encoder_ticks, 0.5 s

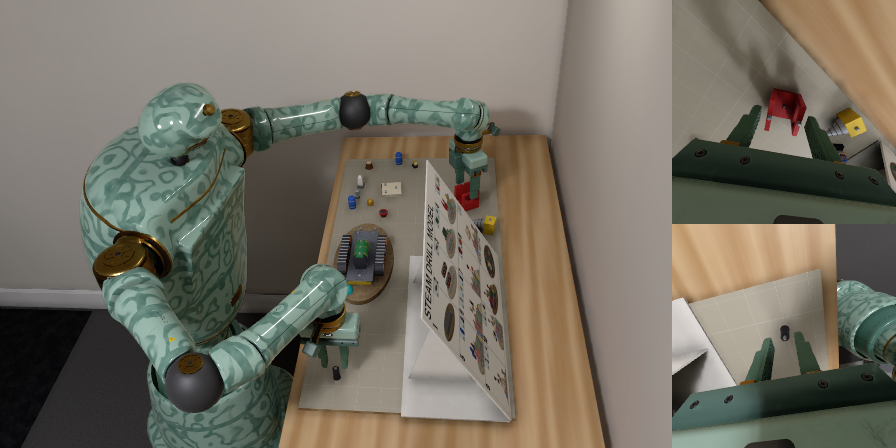R joints 104 44 -95 114 -123 104 -63, 467 -180 65, 0 -1 -100, -98 -18 0, 29. L joints 94 44 -73 53 117 -116 -95, 631 426 69, 0 0 -100, 62 -78 0, 62. Torso joints 233. Base. Camera 835 -980 1152, -29 71 -64, 95 30 -10
3235,2552,966,3351,644,3236,1334,29,3115,2546,1215,2650,3384,727,966,62,233,0,0,2048

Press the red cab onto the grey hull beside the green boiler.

3235,2552,966,3351,644,3236,1334,30,3115,2545,1216,2647,3383,727,965,11,233,0,0,2048
